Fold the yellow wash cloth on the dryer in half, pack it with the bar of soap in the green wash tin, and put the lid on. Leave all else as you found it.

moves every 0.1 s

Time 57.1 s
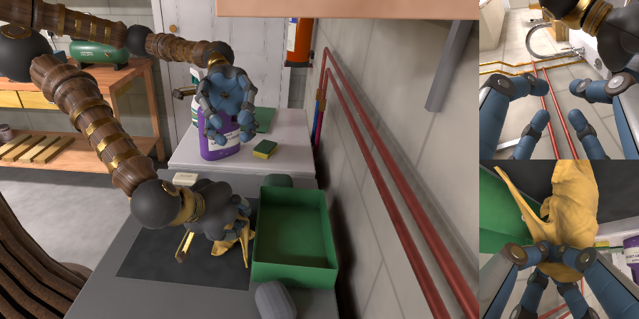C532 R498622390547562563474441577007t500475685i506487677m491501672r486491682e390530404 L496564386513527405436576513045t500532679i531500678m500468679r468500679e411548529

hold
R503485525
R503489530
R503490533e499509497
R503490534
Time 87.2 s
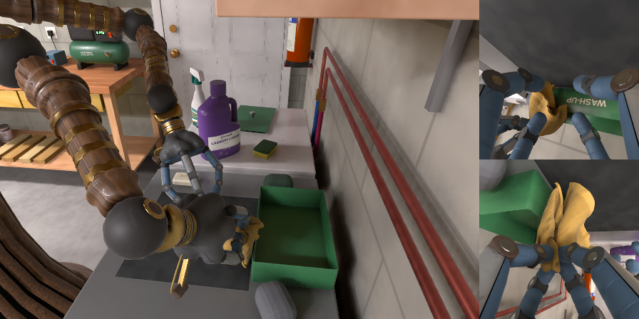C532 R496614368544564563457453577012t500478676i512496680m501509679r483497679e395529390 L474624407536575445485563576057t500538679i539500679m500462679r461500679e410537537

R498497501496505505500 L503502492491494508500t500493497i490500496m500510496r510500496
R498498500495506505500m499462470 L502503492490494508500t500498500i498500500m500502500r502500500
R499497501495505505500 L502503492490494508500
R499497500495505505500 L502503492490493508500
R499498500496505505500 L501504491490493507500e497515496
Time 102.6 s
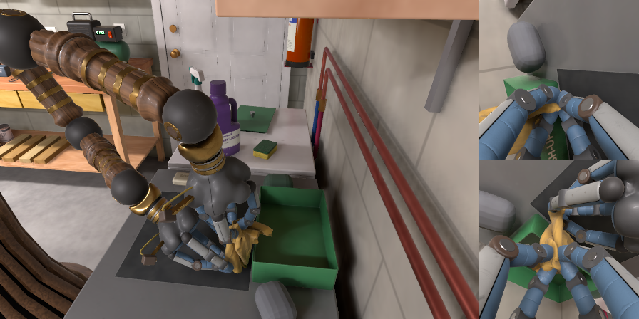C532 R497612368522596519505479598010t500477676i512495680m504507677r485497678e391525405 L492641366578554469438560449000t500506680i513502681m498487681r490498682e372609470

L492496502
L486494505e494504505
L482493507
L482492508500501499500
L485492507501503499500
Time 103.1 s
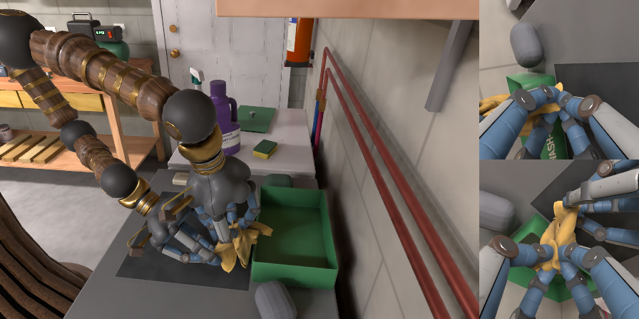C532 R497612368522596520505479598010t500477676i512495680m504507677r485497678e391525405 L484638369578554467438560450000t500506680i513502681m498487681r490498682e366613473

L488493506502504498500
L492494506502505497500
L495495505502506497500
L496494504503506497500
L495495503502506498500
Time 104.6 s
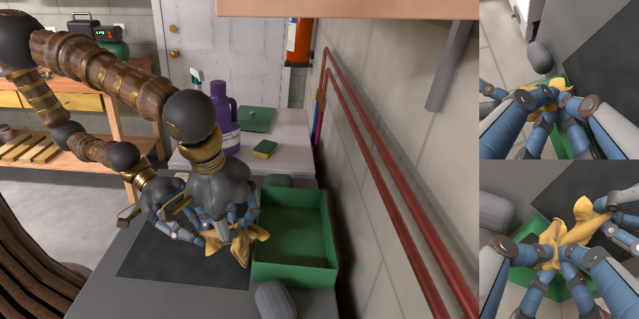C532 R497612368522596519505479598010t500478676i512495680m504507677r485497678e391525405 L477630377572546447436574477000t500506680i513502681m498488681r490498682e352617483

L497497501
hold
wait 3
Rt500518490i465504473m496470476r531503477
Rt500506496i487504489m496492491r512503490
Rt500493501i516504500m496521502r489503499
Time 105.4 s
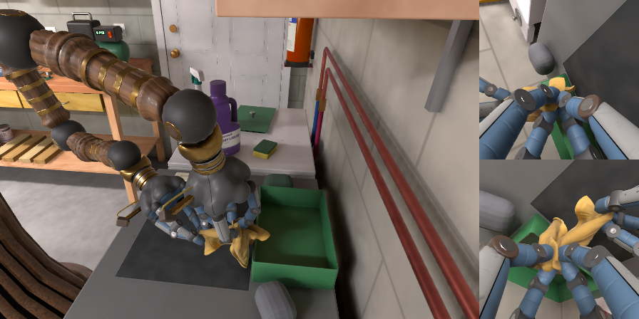C532 R497612368522596519505479598012t500477676i513497679m505509677r484499677e391525405 L477629377571545447437574478000t500506680i513502681m498488681r490498682e351618484

Rt500488503i524504501m496528503r480502501
Rt500486504i524503500m495529503r479501502
Rt500492502i514501500m498517501
Rt500498500i504501499m499505500r495500501
Rm500499500r500500501
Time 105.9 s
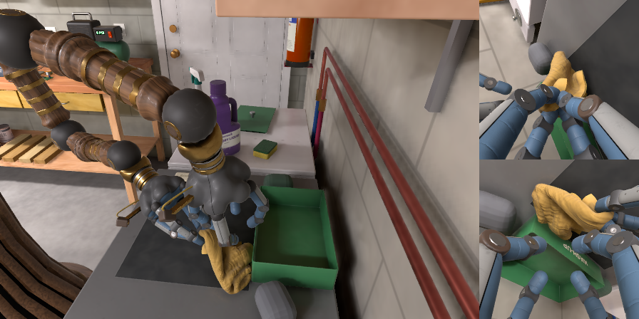C532 R497611368522596519505479598053t500464679i536500679m500537679r463500679e391525405 L477629377571545447437574478000t500506680i513502681m498488681r490498682e351618484

Rt500501500i499500500
hold
Rr501500500
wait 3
R498498497502500499500 L498497500
R496496492504499497500 L498494501
R495493487506498495500 L497491502
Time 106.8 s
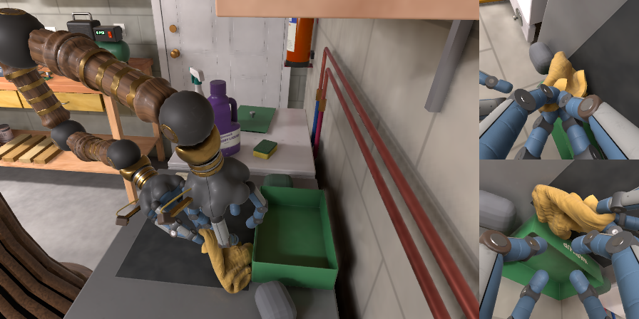C532 R496611367524595522504476597050t500465679i535500679m500535679r465500679e391524405 L477628377571545447437574478000t500506680i513502681m498488681r490498682e351618484

R494490484507498494500 L497489503
R494490482508497494500 L497488503501501500500
R494492482508497494500 L498487504501502499500
R494494483508498493500 L499487504502503499500
R493497484508498493500 L500486504503506498500e518492516
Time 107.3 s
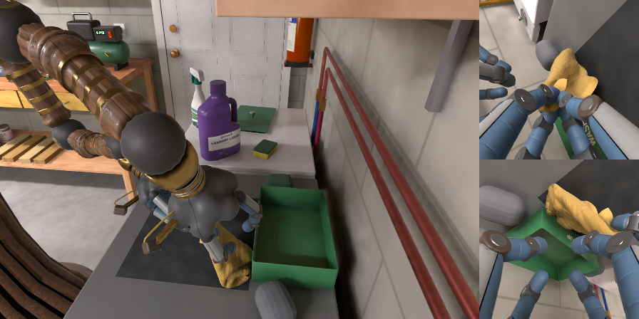C532 R494607359533587537496463593050t500465679i535500679m500535679r465500679e394520399 L476622379570546446437575481000t500506680i513502681m498488681r490498682e352617486

R493499484508497493500 L501485504503508497500
R493501483508497492500 L503486505504509497500
R493501483508497492500 L502486504504510497500
R493501483508498492500 L502485504504510497500
R492501484508497492500 L502485504504510496500
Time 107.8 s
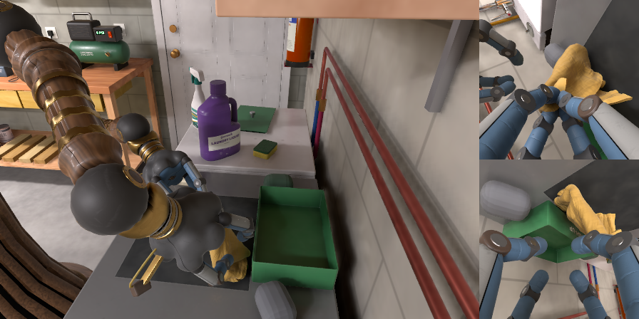C532 R492607351543575551485450586050t500465679i535500679m500535679r465500679e397521390 L477615381563546438439579497000t500506680i513502681m498488681r490499682e363611497

R492501484508496493500 L502485504503510496500
R493501484508496493500 L502486504503510496500
R494501484508497492500 L502486504503510496500
R493501484508496492500 L503485504503510496500e528476524
R493500484507496492500 L502485504503510496500
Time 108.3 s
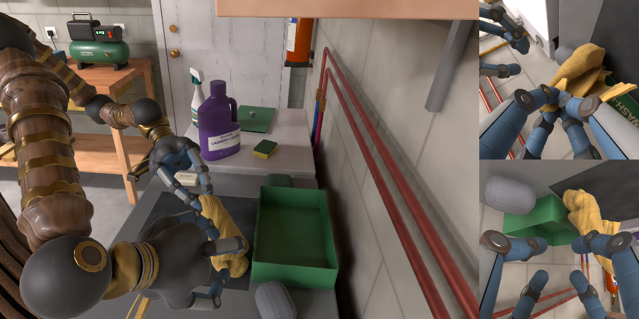C532 R489607343548560564471441576050t500465679i535500679m500535679r465500679e399524376 L479607383555546430447584513000t500506680i513502681m498488680r490499683e375602510

R494501485506496493500 L502487504503509496500
R494501488506497494500 L501488503502508497500
R495500492504498496500 L500492502501505498500
L499496501
L498498500500501499500
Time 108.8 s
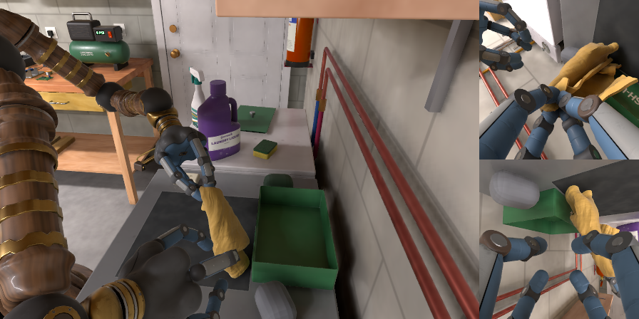C532 R488608337550550571462439569050t500465679i535500679m500535679r465500679e400527366 L480603385549546426452585521000t500506680i513502681m498488680r490499683e381594516

hold
hold
R499499499
hold
hold
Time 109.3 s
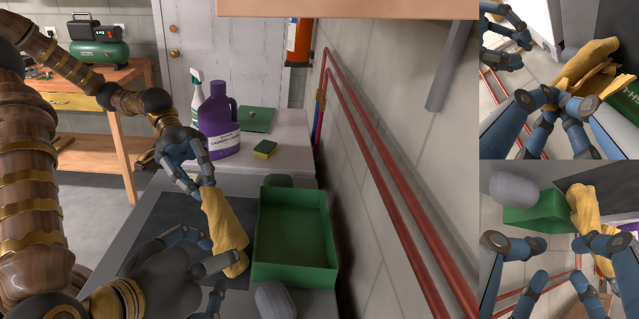C532 R488607337550550571463439569050t500465679i535500679m500535679r465500679e400527366 L480603385549546426453586522000t500506680i513502681m498488680r490499683e382594517

hold
hold
hold
hold
hold
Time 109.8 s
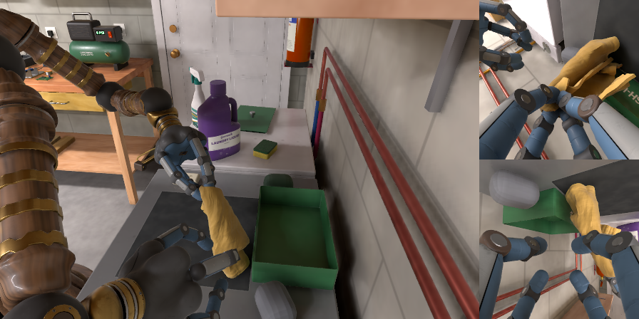C532 R488607337550550571463439569050t500465679i535500679m500535679r465500679e400527366 L480603385549546426453586522000t500506680i513502681m498488680r490499683e382594517

R498496500501500499500 L499496499500502498500
R497493500502500498500e501497493 L500493499501504496500
R497492500e502491491 L501492499503505495500
R497491500502500499500e502492490 L501492499503505495500
R497490500502500499500 L502491499502505495500
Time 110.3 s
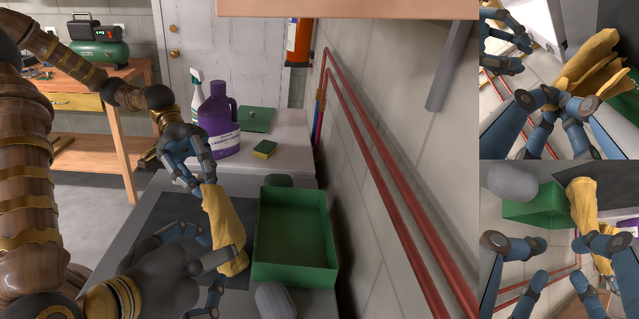C532 R487604338551547572461437568050t500465679i535500679m500535679r465500679e401523365 L481600384547545424460588528000t500506680i513502681m498488680r490499683e385590519

R497490500502500498500 L502490499502506494500
R497490500502499498500 L502489500502506494500
R497491500502499498500 L501490500502505494500
R497490500503500498500 L500490499502505494500
R497490500503500498500 L501490499502506494500
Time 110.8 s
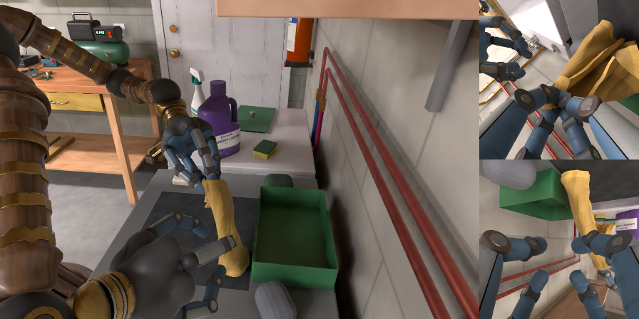C532 R487599338552542574459436565050t500465679i535500679m500535679r465500679e401520365 L483596384544544421473590535000t500506680i513502681m498488681r490499683e391583523

R497490500502500498500 L501489500502506494500e514481507
R496490501502500498500 L501490500501506494500e513481507
R497490501502500499500 L501490499501506494500
R497491500502500499500 L501490499501506494500
R497492500502499498500 L500490499501505494500
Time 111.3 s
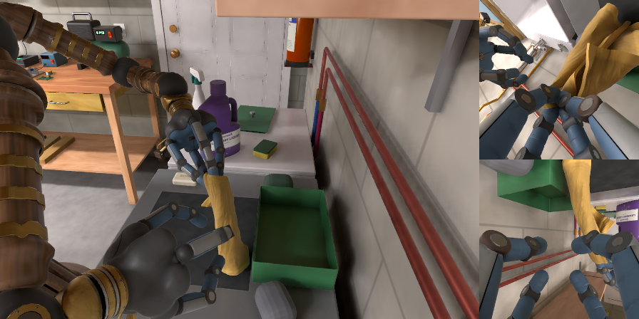C532 R486594339553538576457435563050t500465679i535500679m500535679r465500679e401518365 L484591384540542418487591540000t500506680i513503681m498488680r490499683e397574527

R497493500 L500492499500504495500
R497495499501500499500 L499494500500503497500
hold
R498498500 L497496500
hold
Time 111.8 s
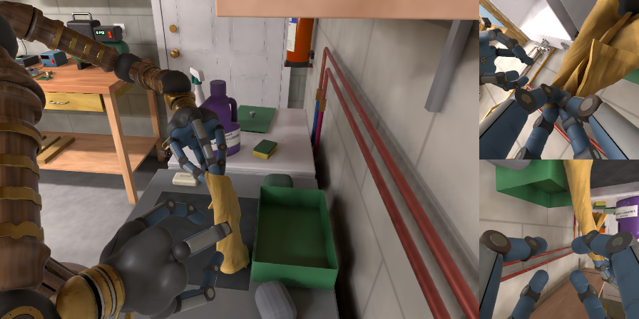C532 R486593339553536576456434562050t500465679i535500679m500535679r465500679e401517365 L485590384538541417493590542000t500507680i513503681m498488681r490499683e398571528

hold
R498499499
hold
hold
hold
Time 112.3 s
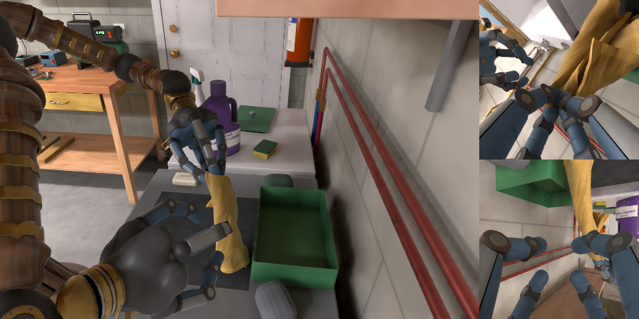C532 R486593339553536576456434562050t500465679i535500679m500535679r465500679e401517365 L485590384538541417493590542000t500507680i513503681m498488681r490499683e398571528

hold
hold
hold
R495501501500501500500t500498500i501500500m500502500r498500500 L496497499501498501500
R492503503500502500500t500495500i505500500m500505500r495500500 L495497498504495502500
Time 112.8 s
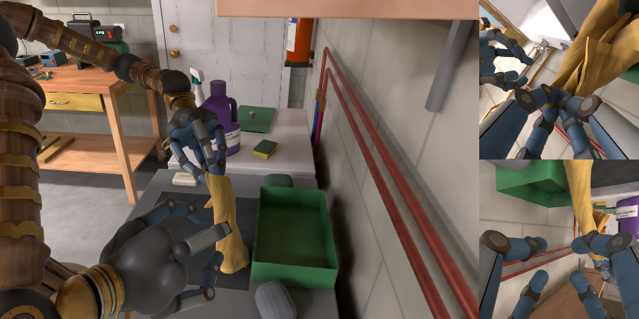C532 R485593339554536576457434562051t500465679i535500679m500535679r465500679e401517365 L485590384539542418492590543000t500507680i513503681m498488681r490499683e398571527

R488506506500503500500 L493496498506493504500
R486508507500503500500 L493496497508490505500
R485509508500503501500i501500500 L494497497509489506500
R485509508499504501500 L494497496509489506500
R485509509499504500500 L494497497509489506500e517491481
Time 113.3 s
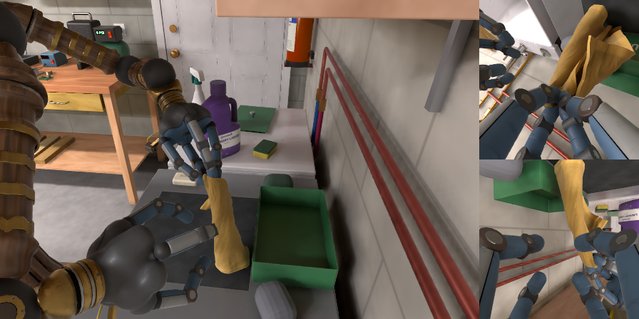C532 R479598343558537572461435565060t500460679i540500679m500540679r460500679e400516373 L483590383547558433476581553000t500507680i513503681m498488681r490499683e402572520

R485509508500504500500 L494497497509488506500e518488480
R484510508500503501500 L494498497509489507500
R484510508500503501500 L494498496508489508500
R485510508500504501500 L495498496508489508500
R485509507499504500500 L495498497508489508500
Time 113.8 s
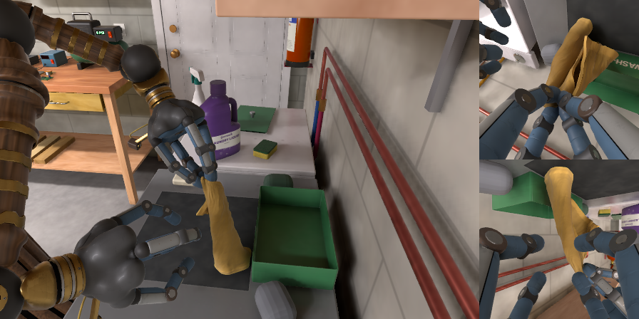C532 R471603347563538567467435568060t500460679i540500679m500540679r460500679e399516381 L481591382549574453454567558000t500507680i513503681m498488680r490499683e412565509

R485509508499503500500 L495498497508489508500
R485509508500504501500 L495498496508489508500
R485509508500504501500 L495498496507490508500
R485509509500503501500 L495498497507490509500
R485509508499503501500 L496499497507489509500
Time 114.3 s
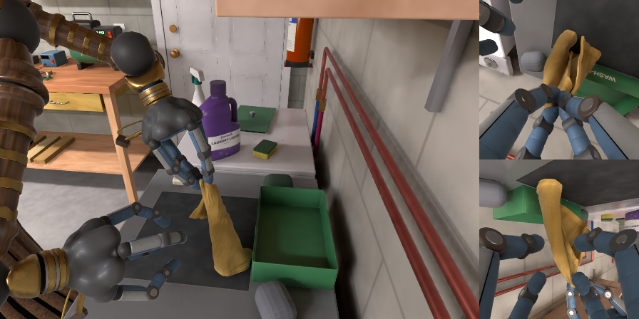C532 R464609352568540562473435571060t500460679i540500679m500540679r460500679e398517388 L479591381543586474433550554000t500507680i513503681m498488680r490499682e419558496

R485510508499504500500e497505511 L495499496506489509500
R486510508500504500500e497507511 L495499497505490510500e509486474
R486509508500504501500 L496499497505491510500
R488506507 L497498498504492507500
R491504504500502500500 L497499498503494505500
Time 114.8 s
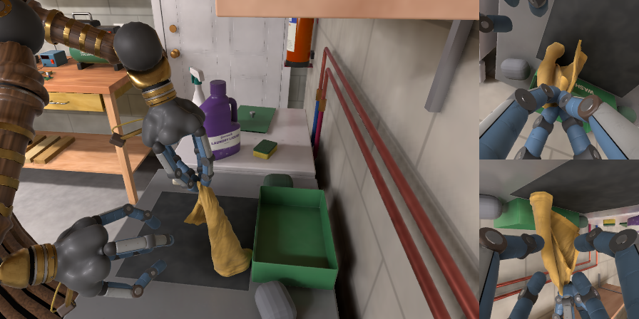C532 R457614356571541557479435573060t500460679i540500679m500540679r460500679e395518395 L478592380531594489416533544000t500507680i513503681m498488680r490499682e424552484

R495502502
hold
R499499500 L498499500500500500500
hold
hold
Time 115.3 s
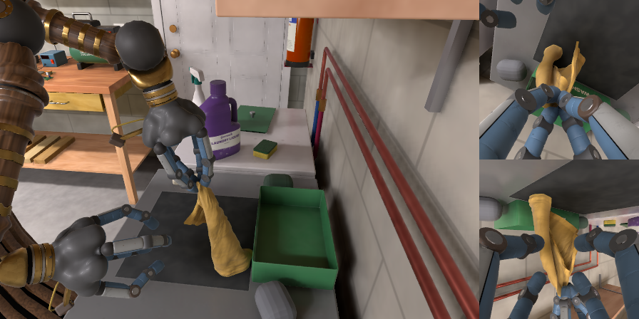C532 R456615356572541556479435573060t500460679i540500679m500540679r460500679e395518395 L477592380529595491414530542000t500507680i513503681m498488680r490499682e424551482

hold
R499499500
hold
hold
hold
R499500497501501499500 L498498497500497501500
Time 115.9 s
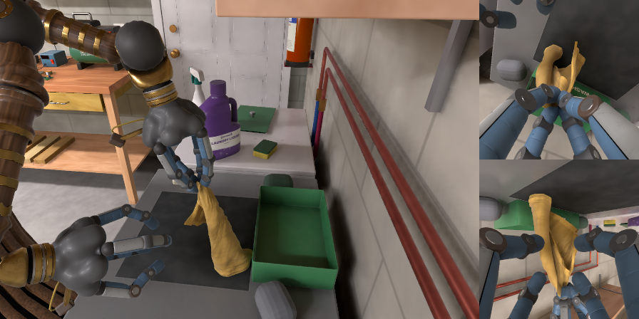C532 R456615356572541556479435573060t500460679i540500679m500540679r460500679e395518395 L477592380529595491415530542000t500507680i513503681m498488680r490499682e424551482

R499501494 L498499493499494501500
R498501490501502498500 L498499489498492501500
R498501488502503497500 L498499486497490501500
R498501488502503497500 L498499485496489501500
R499501488502503497500 L498499486497489501500
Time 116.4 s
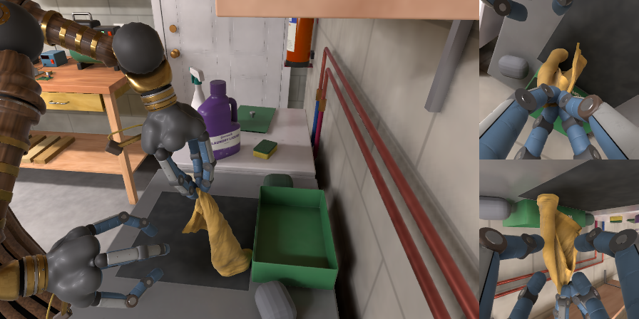C532 R456616351576536554480434572060t500460679i540500679m500540679r460500679e397520390 L477592374528596491408529527000t500507680i513503681m499488680r490499682e424552475

R498501489502503497500 L498499487497489501500
R498502490502502497500 L499499487496489501500e500499486
R498502490501502497500 L499499487497489500500
R499501491501502498500 L500498489497489500500
R499500495501501499500 L500498489496489501500
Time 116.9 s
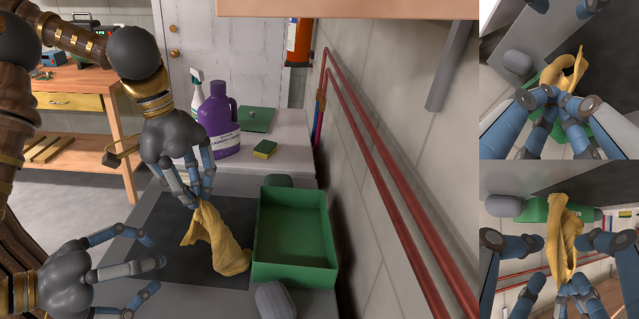C532 R456617346580531552480433571060t500460679i540500679m500540679r460500679e398523385 L478593367528596492404528505000t500507680i513503681m499488680r490498682e423552467

R499499496501501499500 L502499490497489501500
R499499496 L502499490497490501500
R499500496501501499500 L501498490497490501500
R498500497501501498500 L501498490496489501500
R498500497e502499490 L502499490496489500500
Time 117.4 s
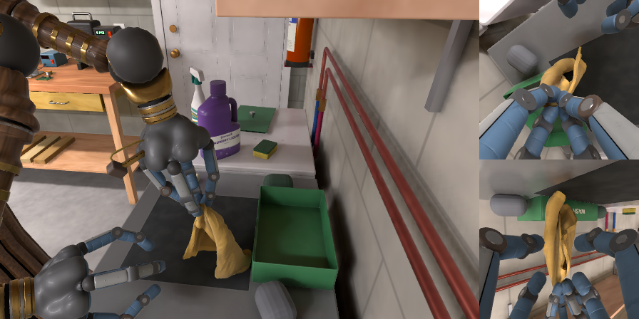C532 R456617343581528551479432570060t500460679i540500679m500540679r460500679e398524382 L479593361527596492405525483000t500507680i513503681m499488681r490498682e422553460

R499500496500501499500e503495487 L501499490497489500500
R499500496500501499500e503494486 L501498490497490500500
R498500497500501499500e502497489 L501498492497492500500
R499499498e501500493 L500498494497493500500
Re500503498
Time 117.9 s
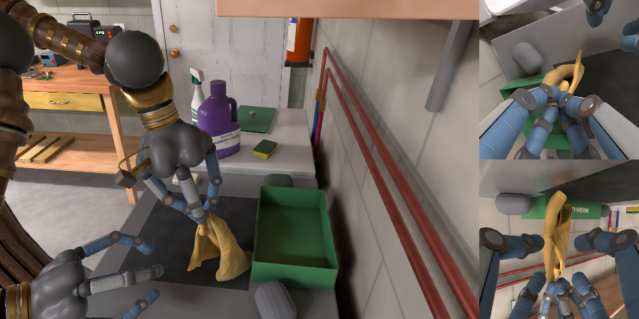C532 R456618342583527550479432571060t500460679i540500679m500540679r460500679e400521377 L481593356527596492409523465000t500507680i513503681m499488681r490498682e422553455

L499498500
L499498501500500499500
hold
L498498500
hold
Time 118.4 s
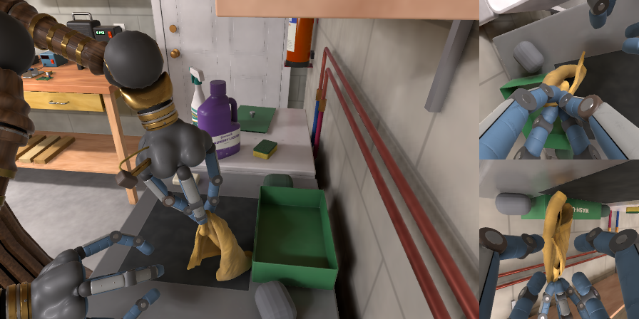C532 R456617342582527550480432571060t500460679i540500679m500540679r460500679e399522377 L481593356528596492410523464000t500507680i513503681m499488681r490498682e421553455

hold
hold
hold
hold
hold
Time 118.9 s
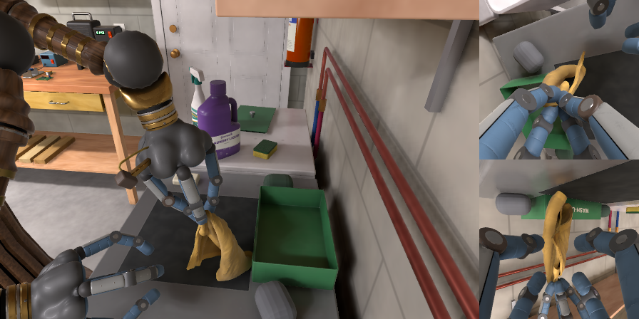C532 R456617342582527550480432571060t500460679i540500679m500540679r460500679e399522377 L481593356528596492410523464000t500507680i513503681m499488681r490498682e421553455

R501500498500497500500t500504500i496500500m500496500r504500500
R503501496500494500500t500507498i491500497m500491497r510500497
R506501493501491500500t500502500i499500500m500498500r503500500
R508501492501489500500t500504498i495500498m500494498r506500497
R509502491500488500500t500511496i485500494m500485494r515500493
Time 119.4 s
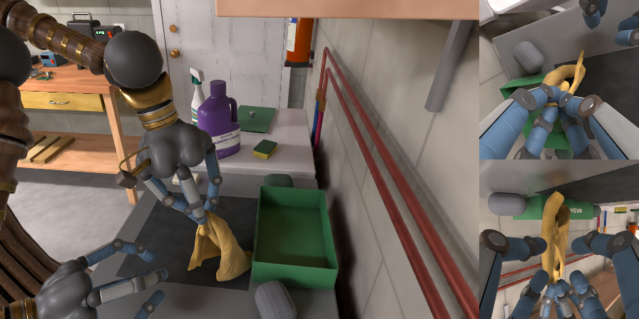C532 R459618339575527560471432567050t500465678i535500678m500535678r466500678e400526371 L481593356528596492410523464000t500507680i513503681m499488681r490498682e421553455

R509502492500487500500t500501500i499500500m500499500r502500500e500512471
R508502493500487500500t500504499i494500498m500494498r506500498e500506466
R508501494500488500500t500493503i509500504m500510504r489500504e499508470
R509501497499489500500t500495502i507500503r492500503
R509501501499489500500
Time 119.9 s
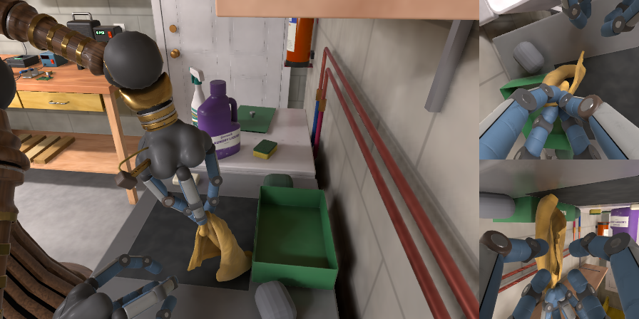C532 R464620336559527576456432558047t500466678i533500677m500533678r468500677e400531358 L481593356528596492410524464000t500507680i513503681m499488681r490498682e421553455

R509501504500489500500
R509501504500489500500
R510501505500490500500
R510501508500491500500
R509500513
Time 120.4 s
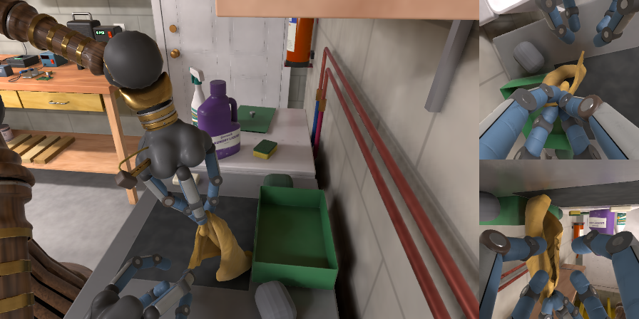C532 R470621339542527587445431548051t500465679i535500679m500536678r465500679e398538349 L481593356528596492410524464000t500507680i513503681m499488681r490498682e422553455

R508499518
R508498520500500499500
R508499520
R508499519
R508499519
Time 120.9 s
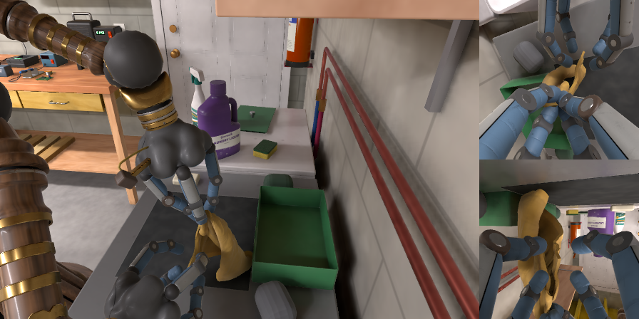C532 R474622349541526587444432547052t500465679i535500679m500536678r465500679e398537355 L481593356528596492410524464000t500507680i513503681m499488681r490498682e422553455

R508499519
R507498519
R507498518
R506498516
R503498509
